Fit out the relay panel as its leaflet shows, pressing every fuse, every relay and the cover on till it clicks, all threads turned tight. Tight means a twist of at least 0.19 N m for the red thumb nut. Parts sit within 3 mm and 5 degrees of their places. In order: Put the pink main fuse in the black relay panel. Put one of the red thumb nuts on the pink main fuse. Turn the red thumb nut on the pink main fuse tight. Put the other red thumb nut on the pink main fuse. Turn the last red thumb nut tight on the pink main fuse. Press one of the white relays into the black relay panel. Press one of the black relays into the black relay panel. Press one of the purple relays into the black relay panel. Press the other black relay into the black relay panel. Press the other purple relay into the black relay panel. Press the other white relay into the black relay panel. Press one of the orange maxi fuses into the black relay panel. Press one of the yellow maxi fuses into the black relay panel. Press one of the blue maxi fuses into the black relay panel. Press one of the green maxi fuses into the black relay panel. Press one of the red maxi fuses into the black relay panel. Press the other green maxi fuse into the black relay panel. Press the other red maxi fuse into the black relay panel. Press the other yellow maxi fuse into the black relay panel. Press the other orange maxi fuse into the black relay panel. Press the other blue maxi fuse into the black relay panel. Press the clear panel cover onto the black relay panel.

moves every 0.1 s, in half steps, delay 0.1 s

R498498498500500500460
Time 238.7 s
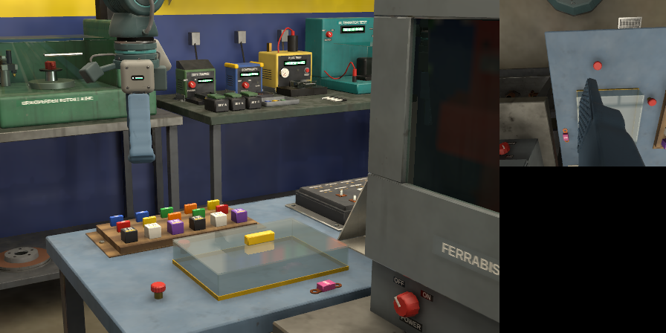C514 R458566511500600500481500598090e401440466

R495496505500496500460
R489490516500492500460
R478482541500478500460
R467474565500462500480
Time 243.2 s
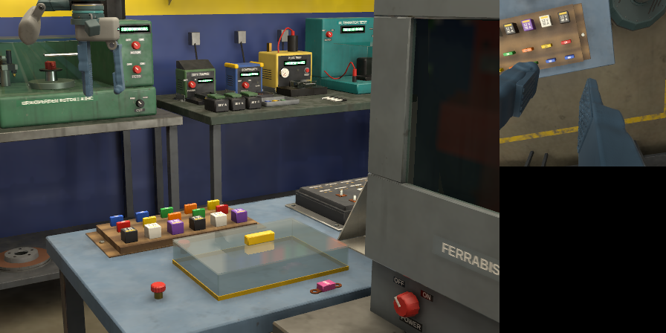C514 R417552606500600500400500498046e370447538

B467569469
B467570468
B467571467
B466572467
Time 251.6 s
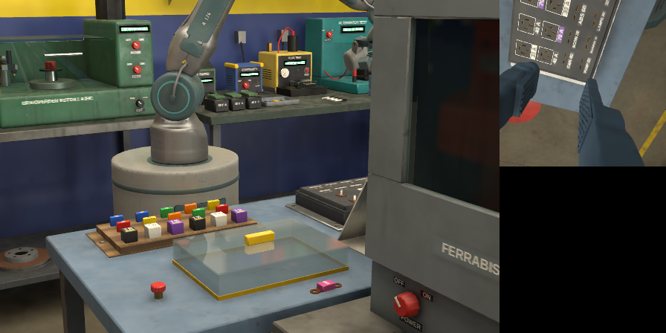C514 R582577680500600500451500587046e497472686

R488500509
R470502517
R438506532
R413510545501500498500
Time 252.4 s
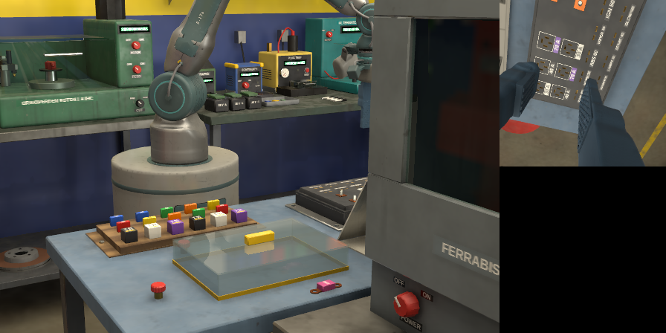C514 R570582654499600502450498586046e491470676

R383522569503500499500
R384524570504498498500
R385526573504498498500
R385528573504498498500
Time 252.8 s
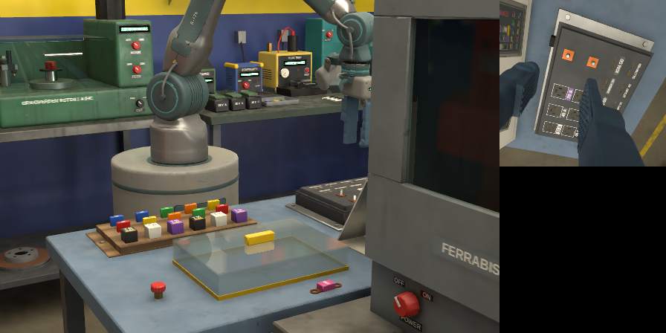C514 R556587630498600505449494586046e489471666

R387530574
R384532570503498499500
R381530564504498498500
R377528554
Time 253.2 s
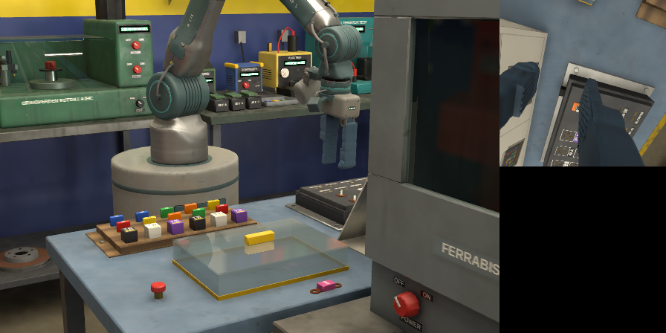C514 R542593606497600508448492585046e489475653

R372526543503500499500
R368524533503498499500
R367522523504498498500
R366522518
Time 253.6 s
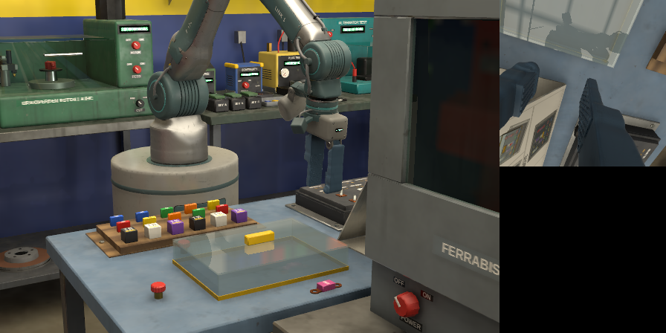C514 R534598580495599511447488584046e490485636

R365524511504498500500
R366528509503498499500
R372542508
R381554506502500501500
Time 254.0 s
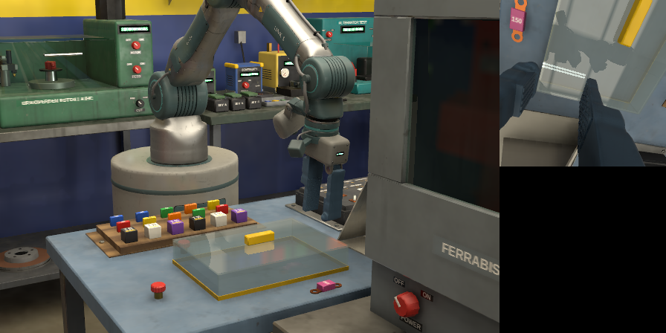C514 R532604553493599513447485583046e493503617

R410564504
R439568502502500501500
R469556501
R489538499
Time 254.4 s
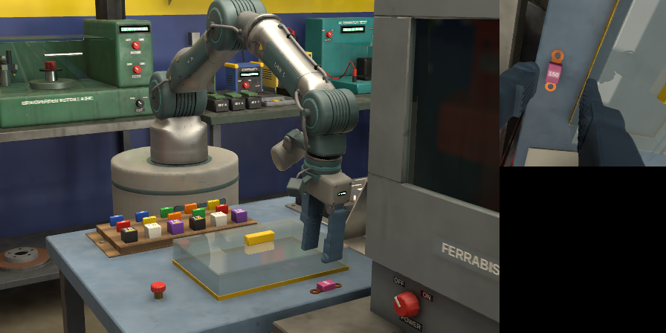C514 R530617536491599514447483583046e495522606

R501516498
hold
hold
hold
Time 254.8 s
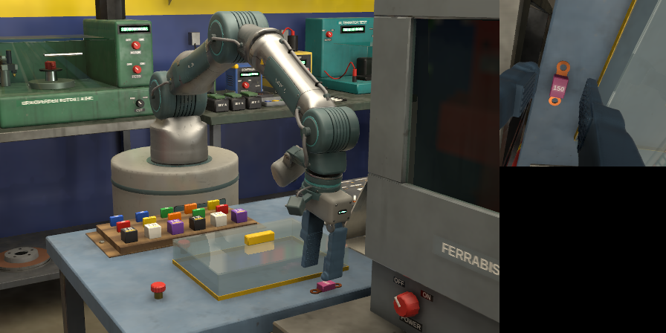C514 R530620535491599514447484583046e495522606

hold
hold
R504498498
hold
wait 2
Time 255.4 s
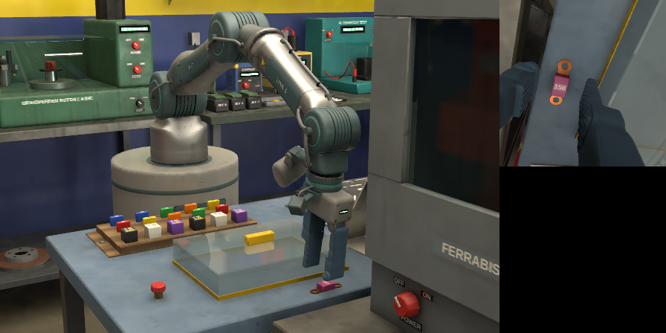C514 R531621536491599513447484583046e495523606

R501512489500500500488
R502526480500502500481
R502538476
R501536482
R501530489
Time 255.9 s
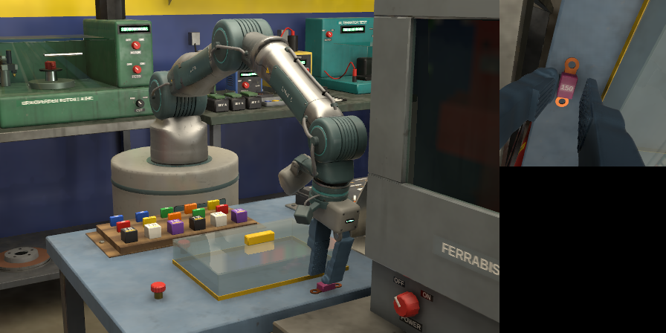C514 R535626535491599514448484584027e498529604

R504524498
R502512501
R503506502
hold
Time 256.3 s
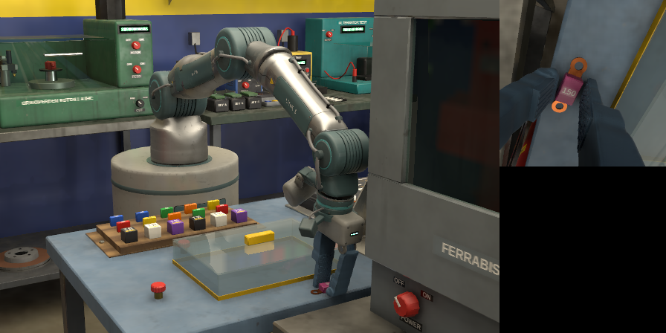C514 R536630535492599513448484584027e499531604

hold
R505504503501500498473
hold
hold
hold
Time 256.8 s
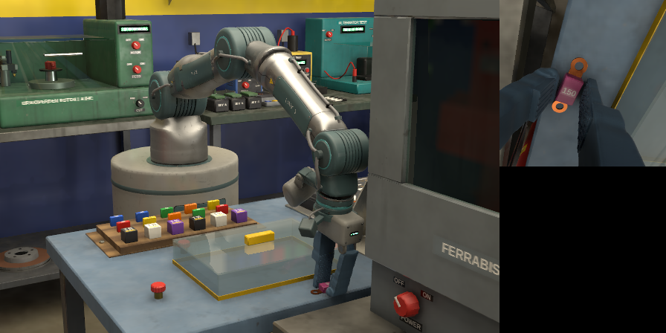C514 R536630535492599513448484584018e499531604

hold
hold
R503500502
R503492502
R503478502
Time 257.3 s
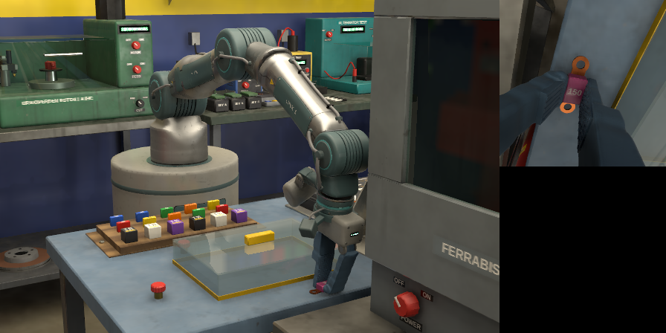C514 R536630535491599514448484584018e499531604

R503462502
R503460502
R503470502
R503482502
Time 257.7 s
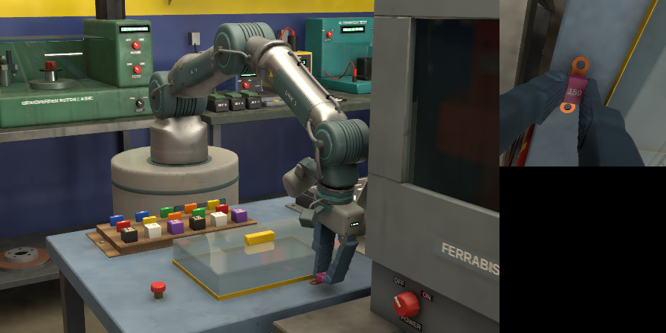C514 R536624535491599514448484584018e498527605

hold
R502496501
hold
hold
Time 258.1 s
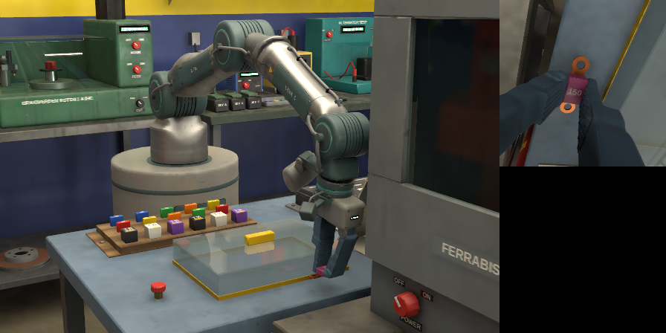C514 R536623535491599514448484584018e498527605

R503482502499498502500
R508466502499494502500
R521436503500484500500
R543420506501476498500
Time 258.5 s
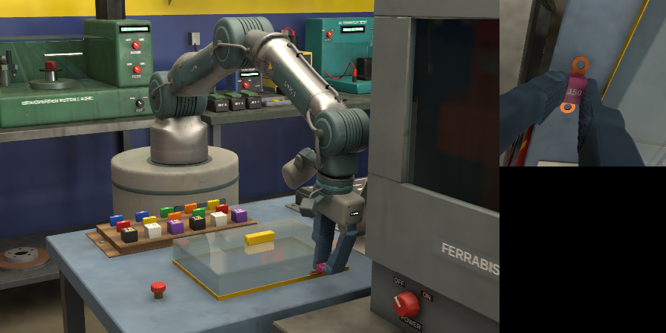C514 R535619536491599513445485582018e497522607

R576420508501466498500
R606438507501458498500
R625464499501450498500
R629482488502446497500
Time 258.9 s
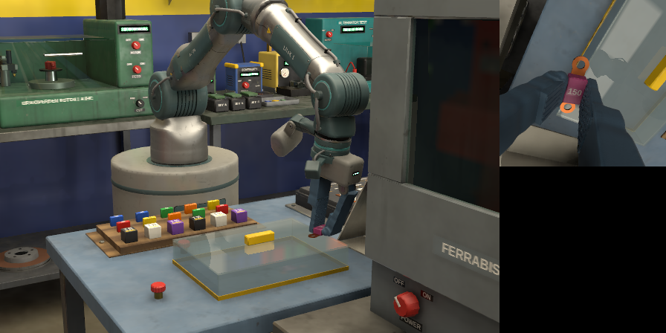C514 R533605552488599510426484565018e495500621

R629494472502442497500
R624496455502440497500
R611496430502438497500
R592496407502438497500
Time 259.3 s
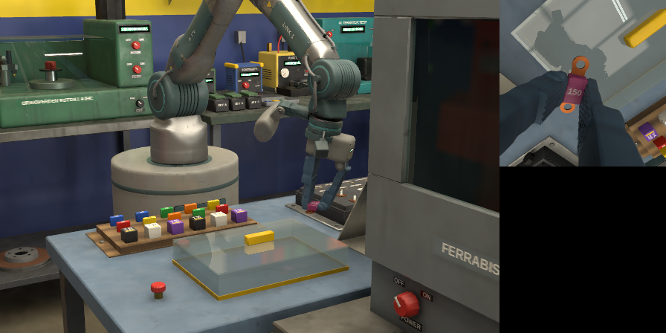C514 R531604578483599505406483530018e494485638

R566498388501440498500
R544498378499442497500
R526498372499444497500
R511498371499446497500
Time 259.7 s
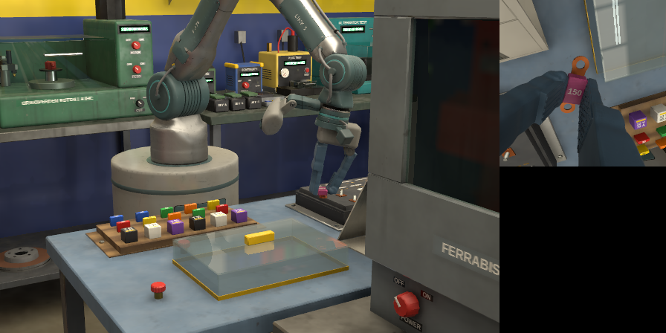C514 R540604603481598497403481489018e498479653

R498502370500452500500
R487508377498458499500
R480518397498468499500
R480526422497478501500
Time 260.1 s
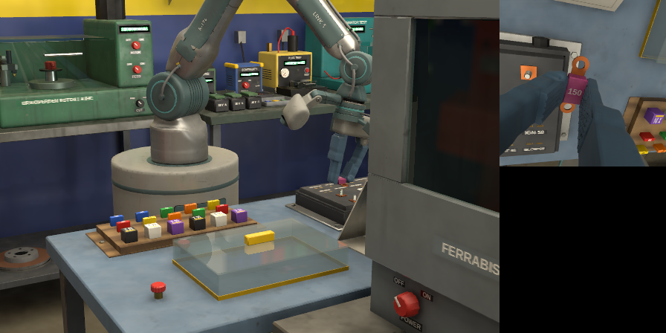C514 R552606626481598491412479458018e503478664

R487530454499488502500
R496526479
R500514496499498502500
hold
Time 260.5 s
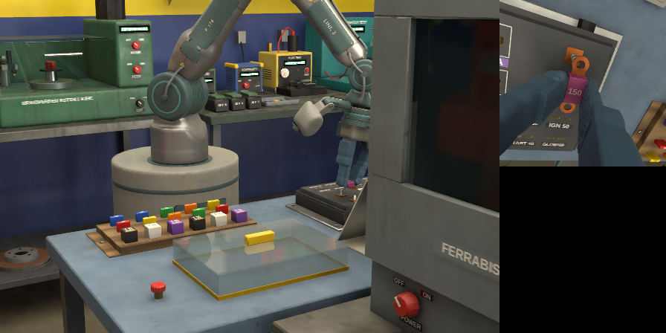C514 R556611634482598489416479451018e507480666

hold
hold
hold
hold
hold
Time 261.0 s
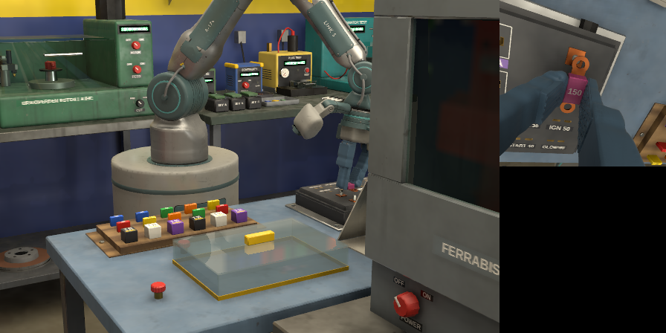C514 R556612634483598490416480450018e507480666

R503498502
hold
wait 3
R502500497500502500500
R500504496
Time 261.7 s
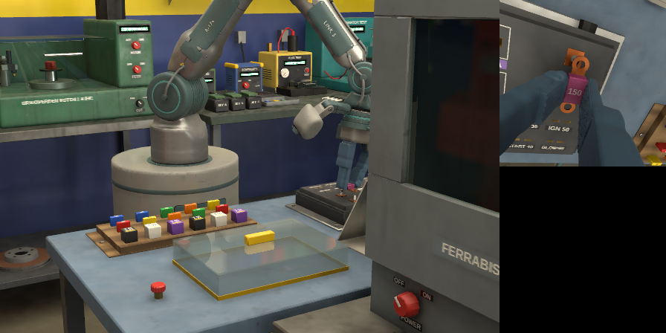C514 R556612634483598490415480451018e507480666

R500508496
R501510498
R503510499
R503510499
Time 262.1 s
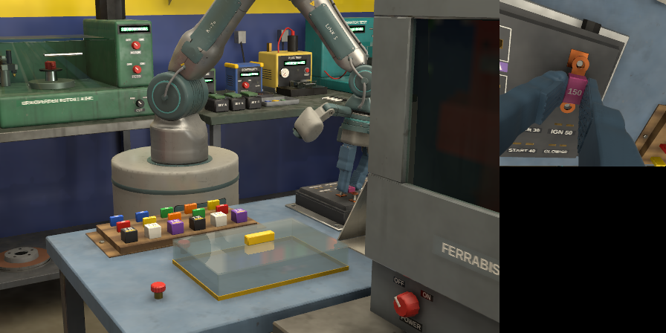C514 R556614634482598490415480451018e508481665

R503508499
R503508499
R503510499
R503510499
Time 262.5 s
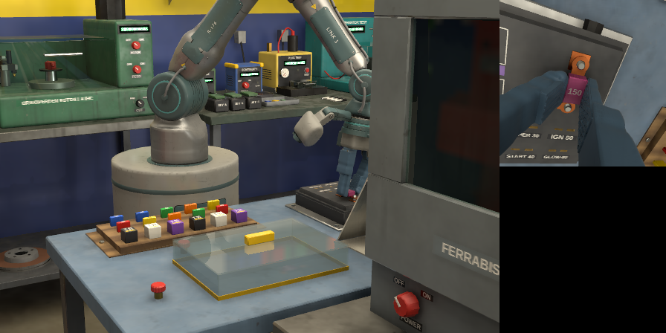C514 R556617634483598490415480451018e510482665

R503506499
hold
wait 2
R503498499500500500510
R503498499500502500506
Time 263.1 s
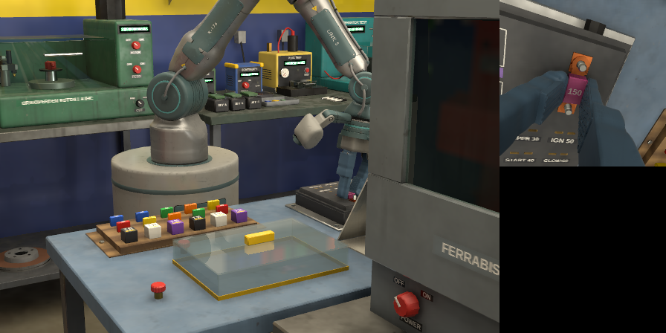C514 R556617634483598490415480451018e510483664

hold
hold
R503496499
R504490500
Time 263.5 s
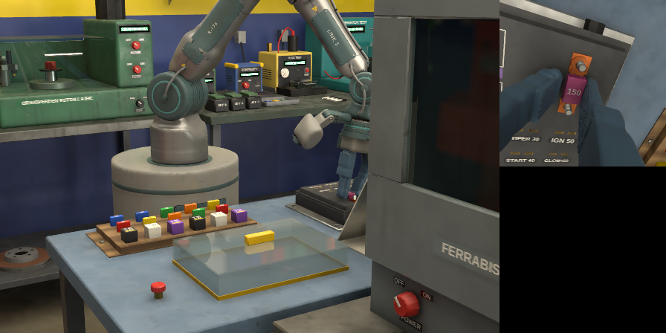C514 R556617634482598490415480452024e510483664

R505480503
R505456503
R506436506500500500522
R525436528499506502500
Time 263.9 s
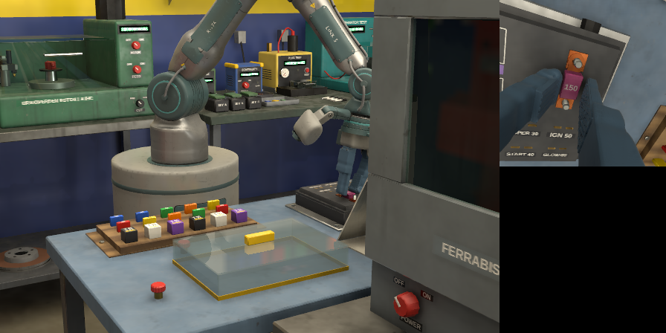C514 R556612634483598490415480451024e506479666

R548452557499514502500
R567474584498520503500
R573488599498524503500
R575496607499528502500
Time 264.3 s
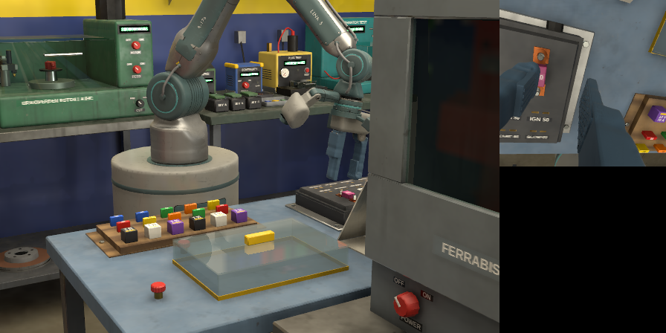C514 R545604622484598493410482460046e495475661

R571498609499532502500
R566500611498536503500
R560500617500538504500
R553500622500538504500
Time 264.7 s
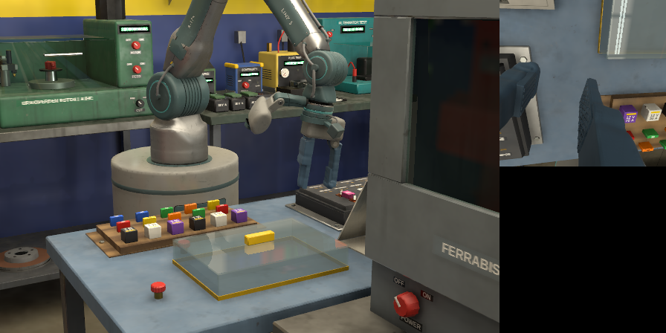C514 R527604603486599498403486482046e487475652

R543500623500538504500
R536500624500540504500
R527500626500542504500
R519500628500542504500
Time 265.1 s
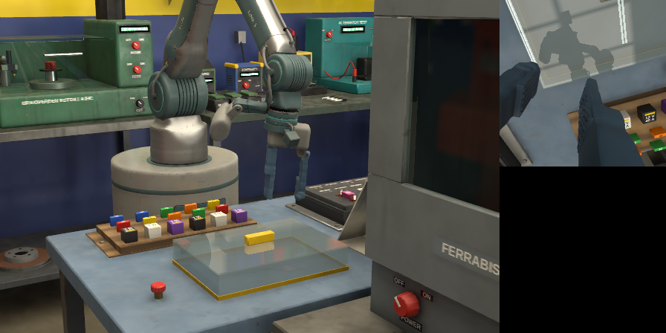C514 R509604584490599502401489509046e479477642

R508502631499542506500
R499502631499542506500
R490502630500540504500
R483500628500540504500
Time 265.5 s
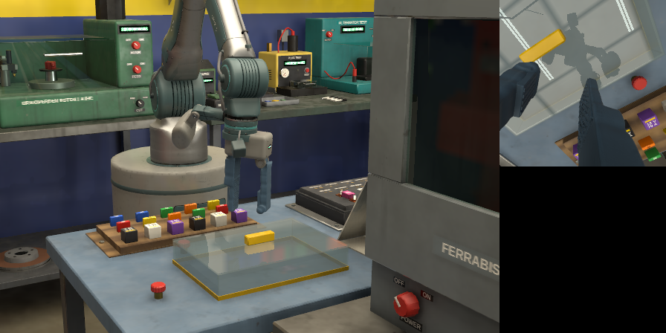C514 R491605565495600503408494538046e470481631

R475500626500538504500
R466502625501536507500
R457506620501532507500
R452520613500530504500
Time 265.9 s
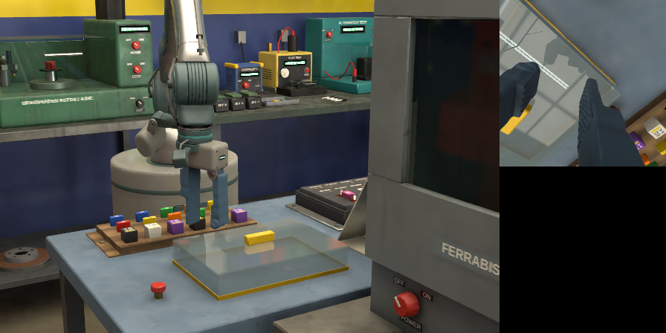C514 R473605545498600502420497561046e461489620

R452534601500526504500
R460552574500522504500
R473558547500516504500
R487550518501510503500
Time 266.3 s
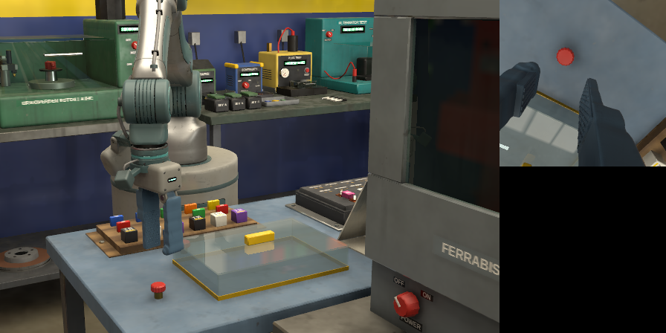C514 R458613530501600501432500573046e455500609

R495532504
R501514498
R503504499502500501500
hold
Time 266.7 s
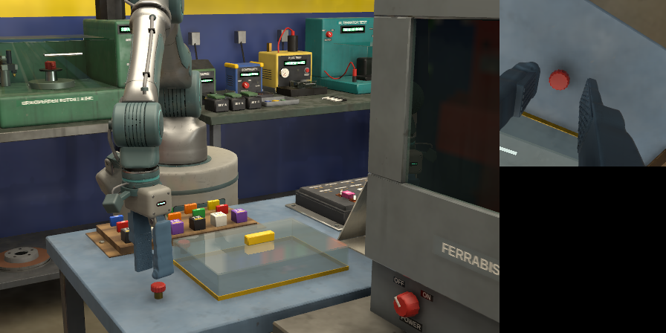C514 R457620528500600500434500575046e454503607

hold
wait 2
R505496496
R506496494
hold
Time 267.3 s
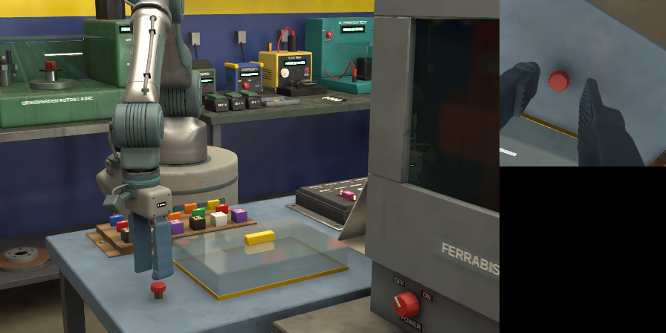C514 R457620528500600500434500576046e455502608

hold
hold
R495506493500500500491
R488514484500500500487
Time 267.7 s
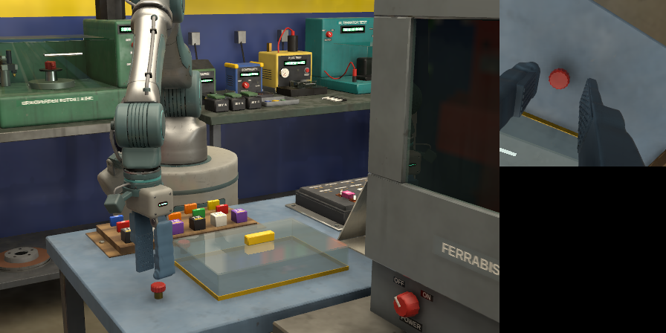C514 R458620528500600500435500576046e455503607

R489528482
R493534489
R498532495
R499524497
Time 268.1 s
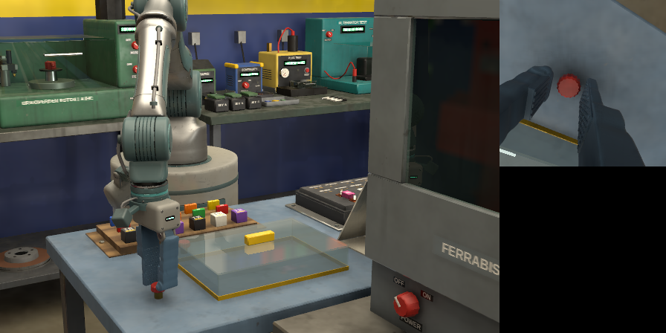C514 R461627526500600501434500576033e456508604

R501512498
R499504497
hold
hold
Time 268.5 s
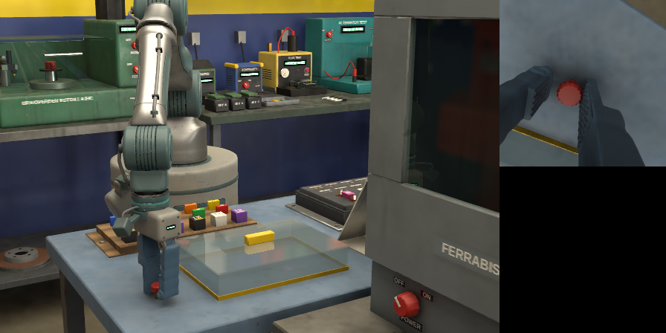C514 R461629526500600500434500576033e457509603

hold
R503496499502500501467
hold
hold
hold
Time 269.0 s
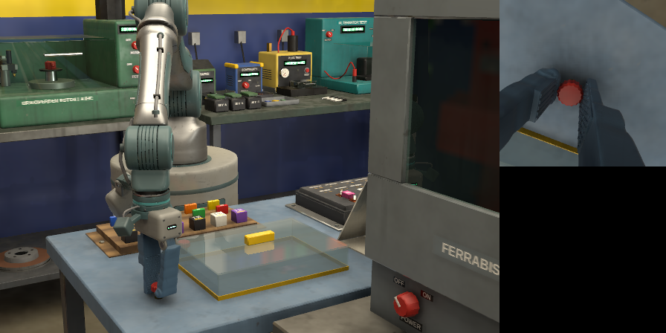C514 R461629526499600500434500576024e457509603

hold
hold
R503492499
R503484499
R503474499
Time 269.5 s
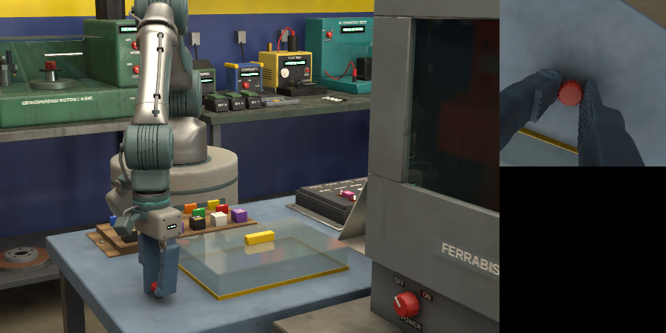C514 R461628526499600500434500576024e457508604

R504464498
R504462498
R501468498
R501482498
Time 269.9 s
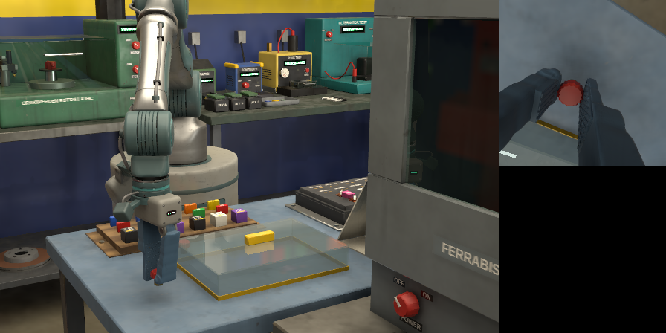C514 R461621526499600500434500576024e457505606

hold
R503496499
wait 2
R504482498499498502500
R506464494499494502500
